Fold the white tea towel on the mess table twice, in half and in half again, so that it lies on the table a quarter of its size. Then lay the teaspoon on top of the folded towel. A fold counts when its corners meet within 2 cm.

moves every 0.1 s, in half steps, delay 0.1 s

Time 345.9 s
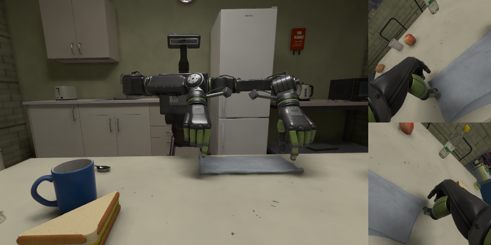C510 R509541367500600500496500400014t515526624i515568625m506543574r490540566l478539559e445491431 L576542368500600500516500599032t515486624i515421625m507456574r490459566l479461560e620490457

R399488512500508500500 L474488511500538500500
R401490512502506500500 L475494513500538502500
R402490510502506500500 L475496513500538502500
R402490510500506500500 L476496511500538500500
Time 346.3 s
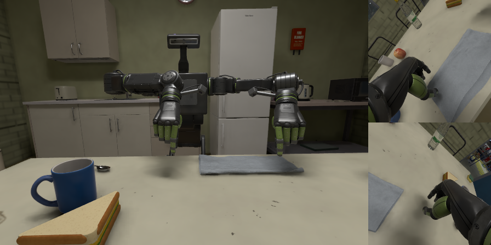C510 R488539369501600500491500400014t515526624i515568625m506543574r490540566l478539559e425489433 L570540370499600500544501590032t515486624i515421625m507456574r490459566l479461560e620490457

R399490512500506500500e423502529 L474496511500538500500e494496488
R399490512502508500500e429502531 L473494513500538500500
R400490510502508500500e431504535 L474494511500538500500
R402490510500506502500e432500539 L476494511500538500500
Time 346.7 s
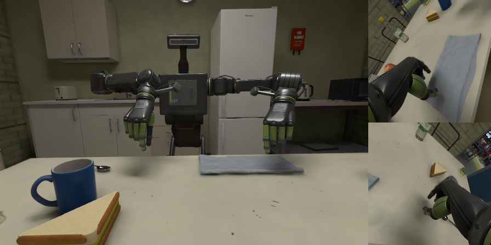C510 R466537372501600500485500401014t515526624i515568625m506543574r490540566l478539559e408488439 L565540372499600500567501574032t515486624i515421625m507456574r490459566l479461560e618491456

R402490510500506500500 L476494511498536500500
R401492512500508500500 L473498513500538500500
R401490512500508500500 L475496513500538500500
R406490510500506500500 L476494511500538500500
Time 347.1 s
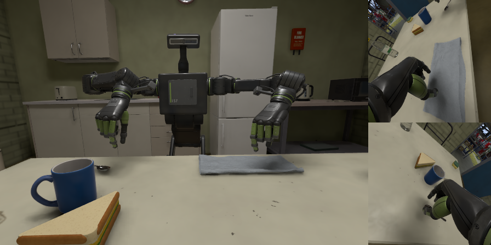C510 R445535374500600500480500402014t515526624i515568625m506543574r490540566l478539559e394488449 L560539374499600500586501552032t515486624i515421625m507456574r490459566l479461560e616491452

R414490509500506500500 L476494511500538500500
R430492507 L474494511500538500500
R446494508500504500500 L476496511500536500500
R470496505 L476496511500534500500
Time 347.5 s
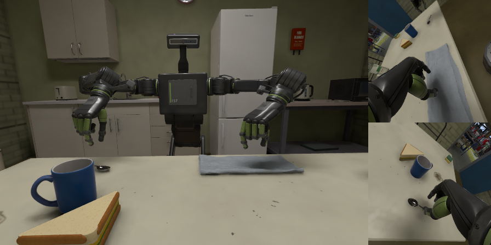C510 R427534375500600500476500403014t515526624i515568625m506543574r490540566l478539559e384488458 L554539377499600500597501525032t515486624i515421625m507456574r490459566l479461560e612493447

L480496511500532500500e479494477
L484496509500528500500e481494481
L486496507500522500500
L492496504500512500500
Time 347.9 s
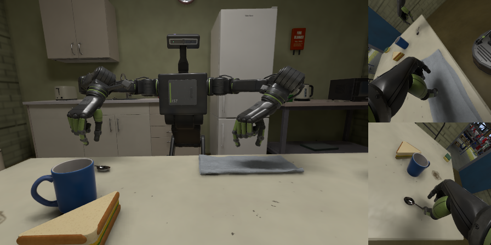C510 R425534376500600500476500403014t515526624i515568625m506543574r490540566l478539559e382488460 L550538378499600500600501503032t515486624i515421625m507456574r490459566l479461560e608493443

L498498502
R500498502
hold
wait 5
L500516500
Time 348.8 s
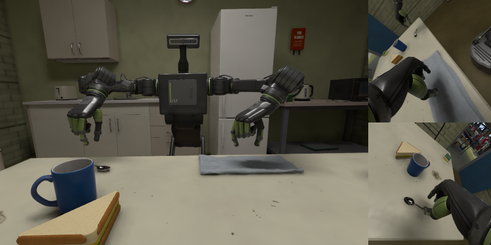C510 R425534376500600500476500403014t515526624i515568625m506543574r490540566l478539559e383488460 L549538378499600500600501499032t515486624i515421625m507456574r490459566l479461560e607493442

L500536498500498500500
L500548496
L500546498
L498538500
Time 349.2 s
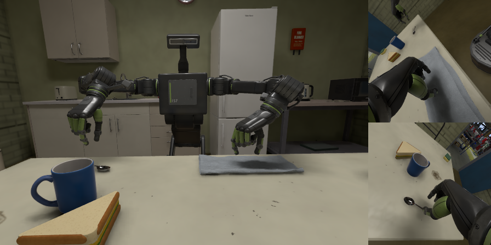C510 R425534376500600500476500403014t515526624i515568625m506543574r490540566l478539559e383488460 L549547377499600500600501500032t515486624i515421625m507456574r490459566l479461560e606496442

L498528502
L500522502
L500518502
L500508500
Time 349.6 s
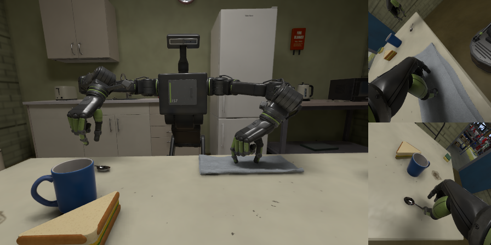C510 R425534376500600500476500403014t515526624i515568625m506543574r490540566l478539559e383488460 L549553377499600500600501500032t515486624i515421625m507456574r490459566l479461560e605499441

hold
hold
Lt500495500i500505500
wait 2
L502500504t500496500i500505500
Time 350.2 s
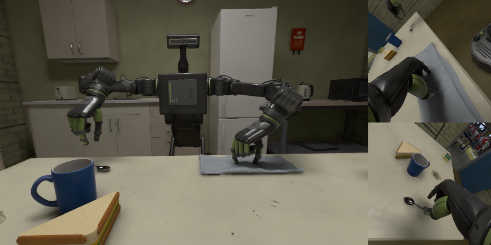C510 R425534376500600500476500403014t515526624i515568625m506543574r490540566l478539559e383488460 L549553377499600500600501501028t515483624i515423625m507456574r490459566l479461560e605500441

Lt500496500i500505500
Lt500496500i500505500
Lt500496500i500505500
Lt500496500i500505500
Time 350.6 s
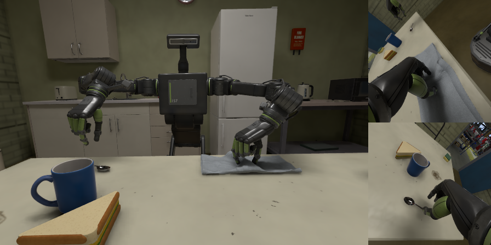C510 R425534376500600500476500403014t515526624i515568625m506543574r490540566l478539559e383488460 L549553377499600500600501500022t515480624i515428626m507457574r490459566l479461560e605500441

Lt500496500i500506500
Lt500496500i500506500
Lt500496500i500506500
Lt500495500i500506500
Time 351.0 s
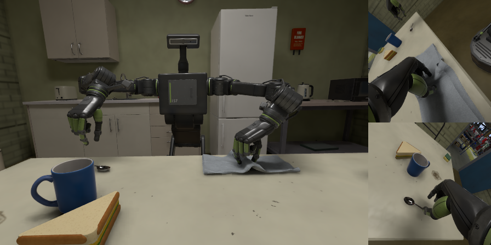C510 R425534376500600500476500403014t515526624i515568625m506543574r490540566l478539559e383488460 L549553377499600500600501500016t515476624i515434626m507456574r490459566l479461560e605500441

Lt500495500i500506500
Lt500495500i501507500
Lt500495500i501507500
Lt500495500i501507500
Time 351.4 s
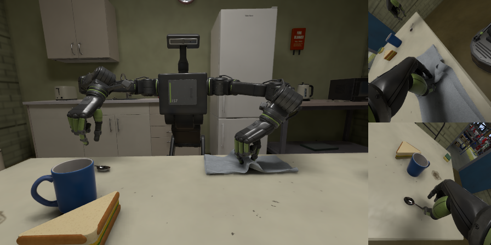C510 R425534376500600500476500403014t515526624i515568625m506543574r490540566l478539559e383488460 L549553377499600500600501501007t515470625i516440626m507456574r490459566l479461560e605500441

Lt500495500i501507499
Lt500495500i501507499
Lt500494500i501507498
L500500502t500494499
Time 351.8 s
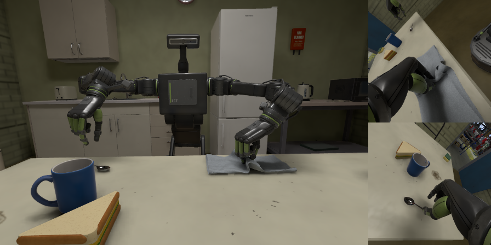C510 R425534376500600500476500403014t515526624i515568625m506543574r490540566l478539559e383488460 L549553377499600500600501501000t515465625i517448626m507456574r490459566l479461560e605500441

L500494502
L500486502t500492498i501506498l500500499
L500476502t501487496i502511496m500500497r500500498l500500498
L500468502t502483494i503515494r500500497l501500497
